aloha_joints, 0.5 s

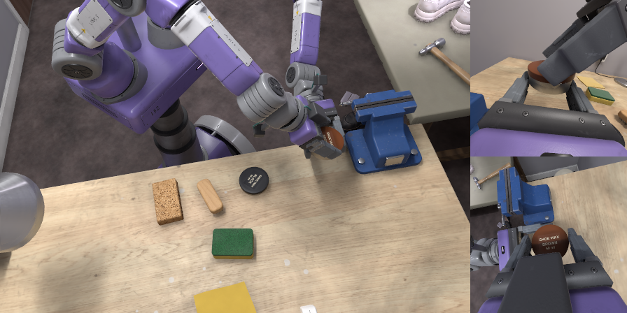R joints -36 50 -39 90 -114 -33 93, 609 -2 173, 44 45 -78, 71 -70 0, 76. L joints 40 76 46 101 116 32 -28, 607 -3 127, 71 -71 0, -71 -71 0, 71. Torso joints 286. Camera 801 -473 920, -38 36 -85, 79 60 -10
[0.697, 1.332, 0.809, 1.771, 2.021, 0.554, -0.481, 0.75, -0.629, 0.870, -0.683, 1.571, -1.993, -0.583, 1.618, 0.80, 0.286]

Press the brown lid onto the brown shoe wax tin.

[0.697, 1.331, 0.808, 1.772, 2.023, 0.556, -0.483, 0.65, -0.495, 0.826, -0.511, 1.661, -1.759, -0.479, 1.291, 0.70, 0.286]
